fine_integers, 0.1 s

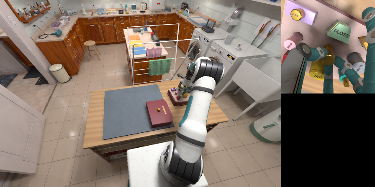R 604 -350 110, -1 -1 -100, -46 -89 2, 17, tips 0 -16 145, 89 -29 145, 10 14 146, -9 14 146, -89 -29 145. Base. Camera 20 169 839, 64 -12 -76, -19 -98 0
60351,-34989,10969,30363,-7370,-126,1724,0,-1614,14511,8871,-2897,14511,1024,1415,14605,-907,1350,14599,-8899,-2885,14478,0,0,0

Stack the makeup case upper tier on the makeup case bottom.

60311,-34974,10654,30356,-7370,-117,259,0,1096,12528,8910,-2896,14512,-614,-867,12787,772,-907,12652,-8946,-2899,14464,-2,23,1
